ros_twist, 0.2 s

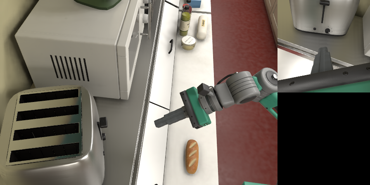R 583 -5 615, 83 21 -51, 42 -85 32, 0. Camera 576 501 1328, 9 -65 -75, -99 -14 0

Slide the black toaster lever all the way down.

twist: {linear: {x: 0.102, y: 0.045, z: 0.101}, angular: {x: 0.60, y: -0.41, z: -0.12}}
gripper: {position: 0.000}
